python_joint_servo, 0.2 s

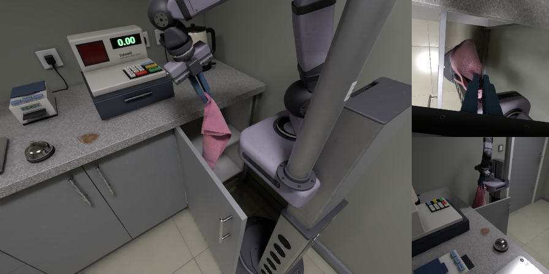R joints -50 7 105 -12 87 57, 284 178 1061, -4 -38 -93, -6 -92 38, 8. Torso joints 789. Camera -197 483 1396, 64 -39 -66, -55 -84 -4
arm.servo_j([-0.878, 0.124, 1.830, -0.216, 1.515, 0.992])
arm.gripper.move(0.008)
torso.move(0.789)

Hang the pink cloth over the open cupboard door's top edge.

arm.servo_j([-0.966, 0.107, 1.882, -0.192, 1.504, 1.079])
arm.gripper.move(0.006)
